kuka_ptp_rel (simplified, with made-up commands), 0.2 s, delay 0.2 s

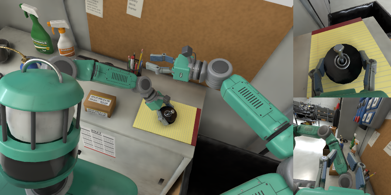R joints 131 52 63 106 9 -40 103, 476 -118 1377, 5 98 -17, 100 -5 -1, 31. L joints 105 -15 48 61 2 -29 107, 533 -234 1023, -3 -72 -69, -100 5 0, 86. Torso joints 402. Base. Camera -45 -204 1863, 60 9 -79, 29 -95 11

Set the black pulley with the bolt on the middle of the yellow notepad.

R: PTP_REL {A1 -0.06, A2 -0.10, A3 0.01, A4 -0.22, A5 0.04, A6 -0.12, A7 -0.04}
L: GRIP(72.0)
